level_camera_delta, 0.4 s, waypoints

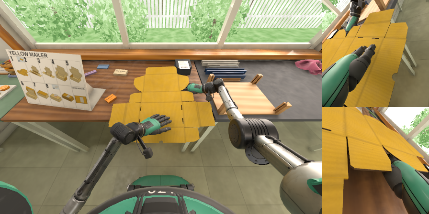R 179 550 516, -25 96 14, -84 -28 47, 29, tips 55 104 74, 27 143 97, 5 153 102, -17 142 101, -40 123 85. L -25 512 224, 8 99 6, -71 10 -70, 29, tips 55 -104 74, 27 -143 97, 5 -153 102, -18 -144 98, -40 -123 85. Base. Head 0 45. Camera 1300, 0 79 62, 100 0 0

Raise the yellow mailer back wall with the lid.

R500500500500500500501t500500501i500500500m500500501r499503495l500501499 L518517538493493508499t500500500m500500500r500500500l500500500 B499500500
